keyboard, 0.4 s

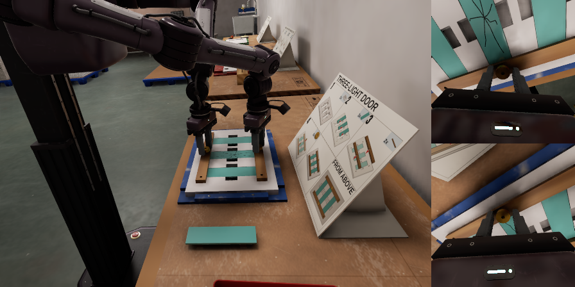R 104 441 800, 0 100 1, -49 0 -87, 37. L -75 442 813, 0 100 0, -49 0 -87, 37. Base. Camera 489, -4 46 88, 100 9 0

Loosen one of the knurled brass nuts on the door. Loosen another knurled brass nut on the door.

R> f1 w1 e50 L> a1 e50
